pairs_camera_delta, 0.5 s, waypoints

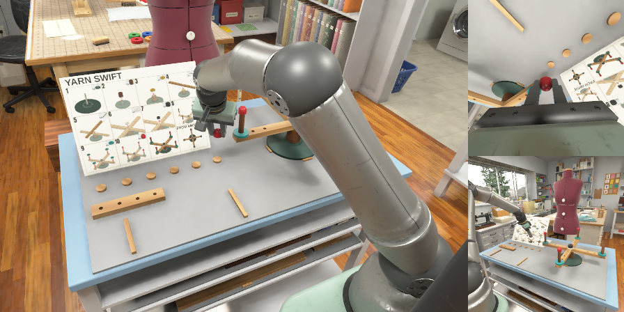R -47 -71 946, 4 50 86, -97 -17 14, 24. Base. Camera 714, 5 -78 -62

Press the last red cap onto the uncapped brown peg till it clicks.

position x=+113 y=-80 z=+21 rotation rx=+0.1 ry=-0.3 rz=+0.1 grip=-24 | base forward=+0 left=+1 turn_left=+0.0
